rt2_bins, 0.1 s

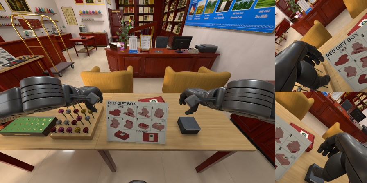R 367 -203 1187, 17 2 -98, 98 8 18, 36, tips 15 21 124, 21 72 125, 4 72 125, -13 73 122, -28 75 109. L 369 198 1187, 18 -1 -98, -98 8 -18, 36, tips 15 -21 124, 20 -72 125, 4 -72 125, -13 -73 122, -27 -75 109. Base. Head 2 38. Camera 76 2 1497, 79 2 -61, 3 -100 0

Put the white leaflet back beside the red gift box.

0 129 128 128 128 128 128 158 128 128 128 128 128 128 128 128 128 128 128 128 128 128 128 129 128 128 128 128 128 160 128 128 128 128 128 128 128 128 128 128 128 128 128 128 128 128 128 128 128 128
